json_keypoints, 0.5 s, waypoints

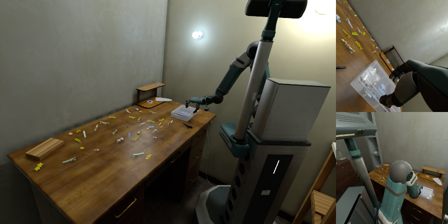R 407 327 826, 42 18 -89, 52 76 40, 51, tips 15 13 125, 21 79 125, 4 79 125. Base. Camera -823 637 1342, 91 -10 -41, -8 -99 8
{"arm": {"points": [356.3, 305.4, 932.1, 388.7, 300.1, 811.4, 425.5, 353.7, 839.7], "thumb": [15.4, 13.3, 124.9], "index": [21.2, 79.0, 125.4], "middle": [4.1, 79.3, 125.4]}, "base": [0.0, 0.0, 0.000]}

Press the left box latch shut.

{"arm": {"points": [343.7, 324.4, 935.8, 365.6, 318.4, 812.8, 403.0, 373.0, 837.0], "thumb": [15.3, 13.8, 124.8], "index": [21.2, 79.3, 124.7]}}
